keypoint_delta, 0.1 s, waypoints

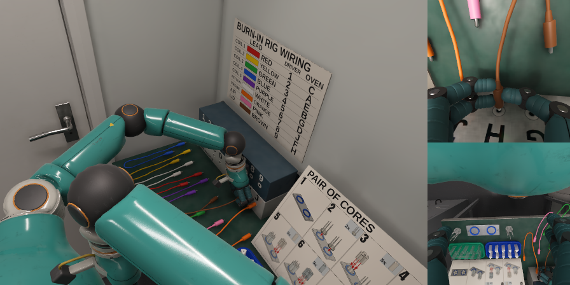R -108 514 231, 0 100 0, -52 0 85, 126, tips 0 -75 146, 12 74 147, -12 74 147. L 134 806 670, 19 98 -6, -43 14 89, 5, tips 0 11 128, 12 -11 129, -12 -11 130. Base. Camera 840, 4 64 76, 100 -6 0

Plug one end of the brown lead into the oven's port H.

R501500500499500500499500500 L507500504503499496498501505t500487492i500509495m500511493 B500500500
